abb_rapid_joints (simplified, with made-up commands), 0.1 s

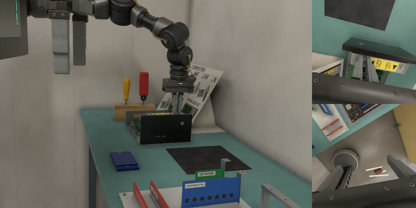R joints -24 132 16 115 -61 28 137, 424 -469 361, 0 0 -100, 0 -100 0, 110. L joints 92 9 -129 50 -60 26 -118, 665 220 125, 0 -1 -100, -97 -25 0, 8. Torso joints 832. Base. Camera 539 -981 411, 4 98 -21, 100 -3 4
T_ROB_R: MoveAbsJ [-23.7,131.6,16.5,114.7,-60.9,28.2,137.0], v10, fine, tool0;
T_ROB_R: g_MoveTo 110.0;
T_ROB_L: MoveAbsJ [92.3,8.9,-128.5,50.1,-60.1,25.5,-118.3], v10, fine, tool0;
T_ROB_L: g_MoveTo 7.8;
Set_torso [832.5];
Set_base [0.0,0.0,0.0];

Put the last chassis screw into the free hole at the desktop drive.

T_ROB_R: MoveAbsJ [-23.7,131.6,16.5,114.6,-60.9,28.3,137.0], v10, fine, tool0;
T_ROB_L: MoveAbsJ [92.2,8.8,-128.6,50.0,-60.0,25.5,-118.3], v10, fine, tool0;
T_ROB_L: g_MoveTo 22.8;
Set_base [0.1,0.0,0.0];
